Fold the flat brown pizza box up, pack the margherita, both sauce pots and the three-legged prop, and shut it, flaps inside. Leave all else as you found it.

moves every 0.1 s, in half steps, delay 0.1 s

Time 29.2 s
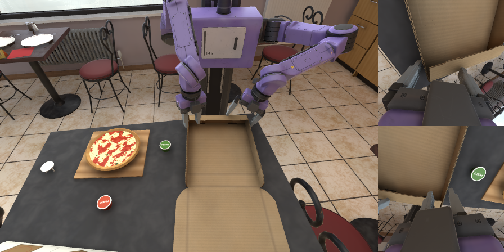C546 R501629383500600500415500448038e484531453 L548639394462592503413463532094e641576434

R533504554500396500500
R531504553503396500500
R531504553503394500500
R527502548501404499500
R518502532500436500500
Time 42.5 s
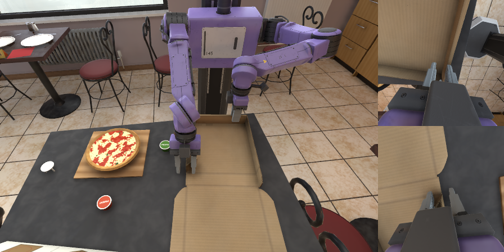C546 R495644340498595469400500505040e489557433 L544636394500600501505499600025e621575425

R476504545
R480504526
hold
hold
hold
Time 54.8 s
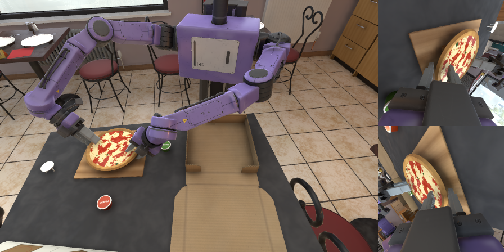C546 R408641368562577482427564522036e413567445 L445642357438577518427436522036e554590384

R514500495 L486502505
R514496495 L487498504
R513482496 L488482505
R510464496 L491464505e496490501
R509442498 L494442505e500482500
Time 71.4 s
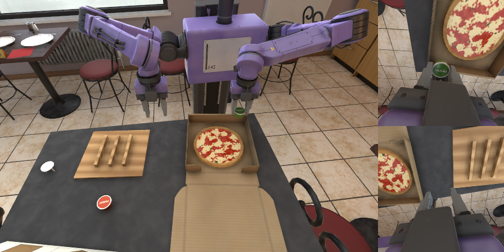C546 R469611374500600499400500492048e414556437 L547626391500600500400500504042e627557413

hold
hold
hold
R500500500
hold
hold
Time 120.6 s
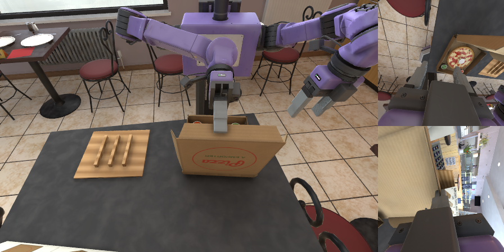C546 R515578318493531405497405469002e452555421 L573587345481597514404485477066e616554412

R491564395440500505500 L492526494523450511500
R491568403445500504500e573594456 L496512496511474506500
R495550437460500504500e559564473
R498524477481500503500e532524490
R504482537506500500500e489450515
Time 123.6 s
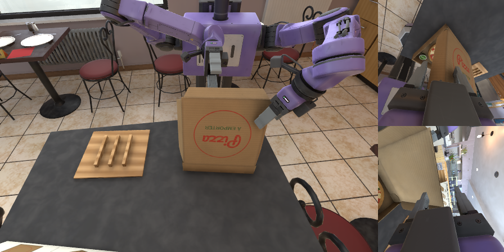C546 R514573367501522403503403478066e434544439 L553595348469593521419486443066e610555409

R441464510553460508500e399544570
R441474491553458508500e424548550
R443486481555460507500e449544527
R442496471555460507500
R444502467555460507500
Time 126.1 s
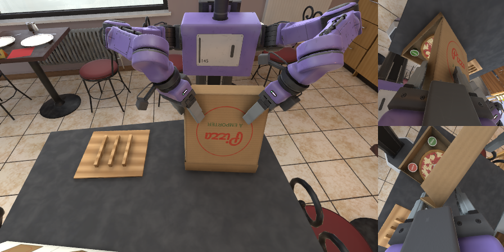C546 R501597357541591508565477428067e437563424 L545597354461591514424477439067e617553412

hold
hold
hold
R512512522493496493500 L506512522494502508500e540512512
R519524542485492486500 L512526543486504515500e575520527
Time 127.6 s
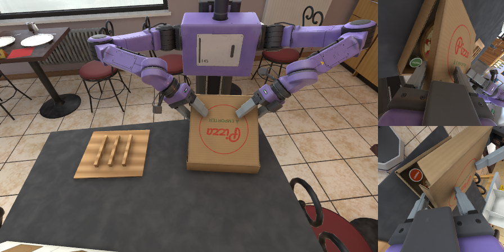C546 R507621380564576489568437462067e410583444 L547621377434575498428437471068e650572428

R500506503499498499500
R501502501
hold
R499500501500500500513 L500500500500500497512
R477480507501504501500 L511506501497506494500
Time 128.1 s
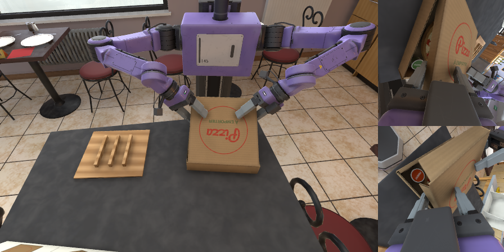C546 R506622380565575489567436463067e410584444 L547622377434575498428436472068e650572428

R444450518501510504500 L527514500496512490500
R441428537505526509500 L538524501494518487500
R470424556511544515500e479466551 L542528502491520484500
R516434574516560521500e497454521 L535536503487522482500
R547442585520572525500 L528542504484522479500e497508494
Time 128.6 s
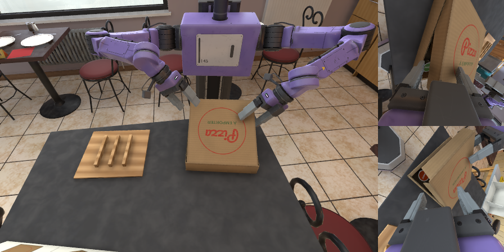C546 R499609389556580479562443445080e406578454 L553626378441581501420442485080e651573429

R565464590521576527500 L517536504487518482500
R576486593521580527500
R584516594521580527500
R593536594521580527500 L500502500
R592560584520576525500e661368433
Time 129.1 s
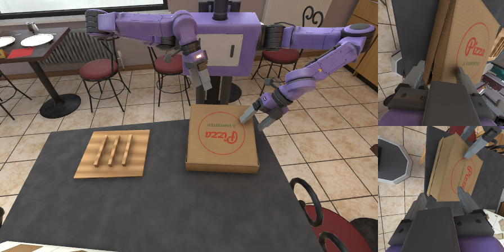C546 R516607409523593470528464411080e421554443 L555631378447585501415447495080e651574428

R590580570517570522500e676394438
R580604544515556516500e672440437
R570624518511544512500e661480436
R549606491508528506500
R524566470
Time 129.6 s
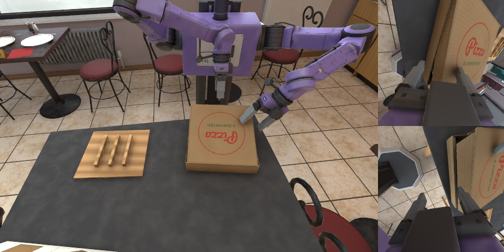C546 R532629417497597475493475403080e457541430 L555631378447585501415447494080e651574428

R505524458 L500500500
R497508455
R496510463 L499506501497504497500
R500518479 L501516501496506493500
R500526492 L501526501492510488500
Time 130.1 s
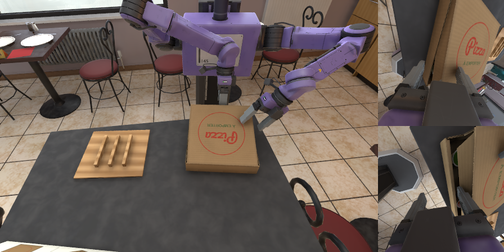C546 R532633410498597476491476403079e458544427 L555631378448586500414448496080e650574428

R500528500e508512488 L501530501491510487500
R502516511e507506493 L501528501491510487500
R501498526e506494503 L501524501495508488500
R503486530 L501520501496506490500
R503482527 L500516500495504491500
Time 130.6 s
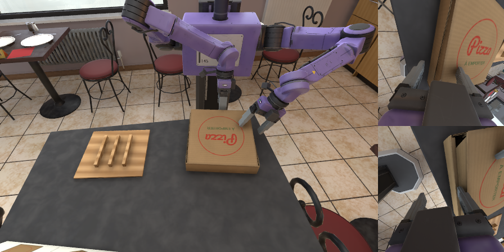C546 R533636413498597476491476403080e459544426 L556636378455589499411455504080e648573426

R502490517 L500514500495504491500
R501494504 L500514500495504491500
L500514500496504493500
R499500493 L500514500496502493500
L500510500497502494500
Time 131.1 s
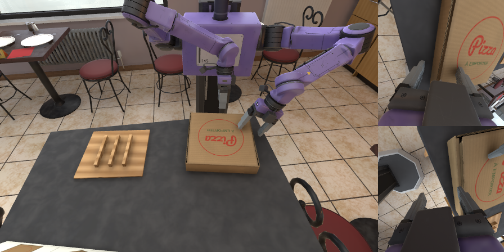C546 R533634414498597476491476403080e459543427 L556639378460592497408460508080e647572424

hold
hold
L500502500
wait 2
R496500496510500499500
R492500488523498498500
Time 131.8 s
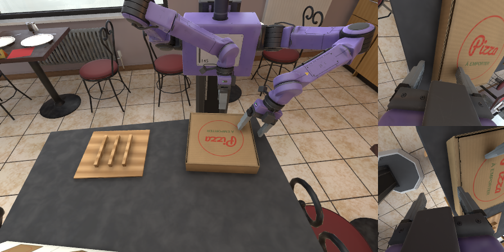C546 R533635414498597477491477403080e459544427 L556640378461592497408462508080e646572424

R490500482536498498500
R488502481540498496500e464552475
R491506484533498497500
R495514491 L500502500499500499500
R497522497
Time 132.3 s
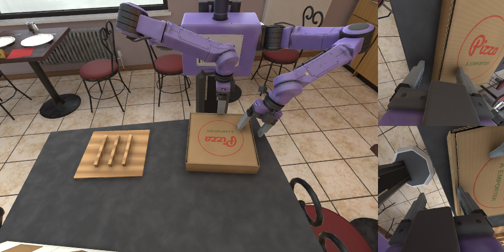C546 R531635411500600500492500400080e453552422 L556640378462592497408462508080e647572424

R500524500
R500520500
hold
hold
R487468504503508497500 L511470498500498500500
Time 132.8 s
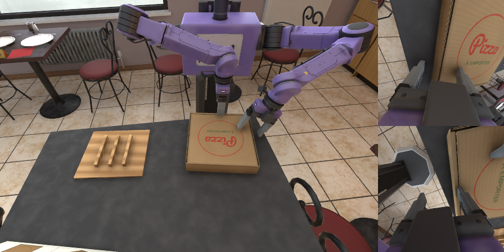C546 R531637410500600498492498400079e453552422 L556640379462592496408462509080e646572424

R471420510505518493500e448468541 L524440500501496499500
R444380515501536486500e405456574 L535416506501494499500
R419374524500550482500e380464597 L539412513502494496500
R394392517501562483500e371480611 L543414518505492493500
R378414502508570485500e377502611 L550418517505490490500
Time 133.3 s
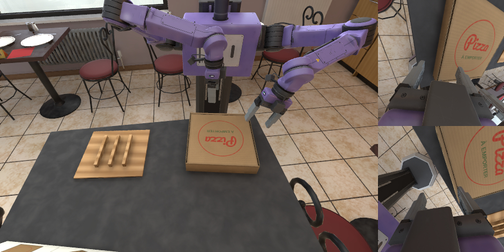C546 R521619413508600497471499404080e440546432 L562627380463593495407463505080e650569429

R364442480516574491500e393520599 L556424517506486489500
R355460464523578496500e412532585 L560426519508486488500
R349472455528578499500e431536570 L563426522508484488500
R355476456530574500500e449532557 L560430522508486488500
R395484468523552501500 L543452515506490492500
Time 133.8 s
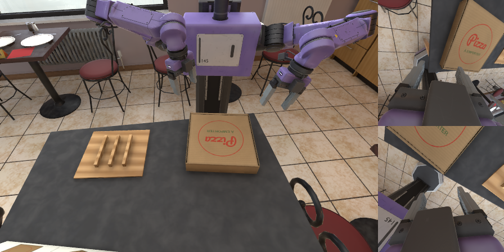C546 R492607407514599504426514435080e417550453 L574610384471596496405471494080e654565438

L524476508
R485498495
R499500499500502503500 L503500500501500499500
hold
hold
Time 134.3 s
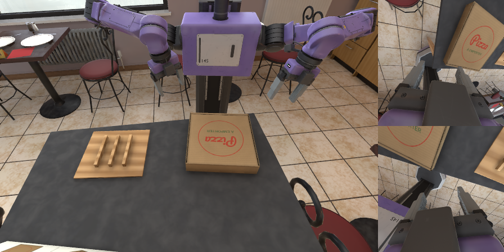C546 R482606404515598509415517450080e413553458 L578606385474596497404474491080e656564441

hold
hold
hold
hold
hold
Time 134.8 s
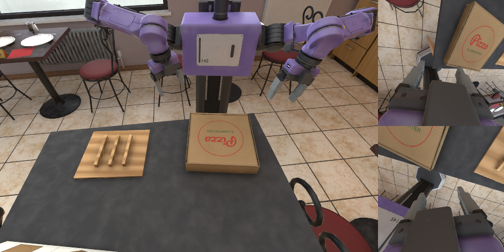C546 R482606404515598509415517450080e413553458 L578606385474597497404474491080e656564441

hold
hold
hold
hold
hold
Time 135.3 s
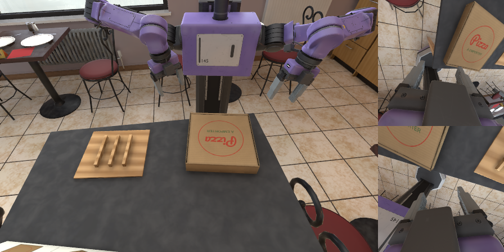C546 R482606404515598509415517450080e413553458 L578606385474597497404474491080e656564441

hold
hold
hold
hold
hold
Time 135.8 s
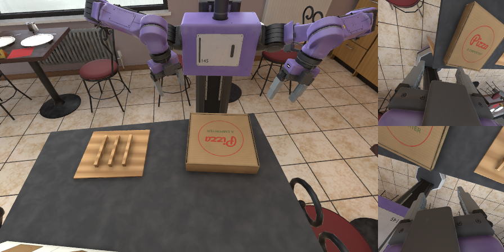C546 R482606404515598509415517450080e413553458 L578606385474597497404474491080e656564441

done
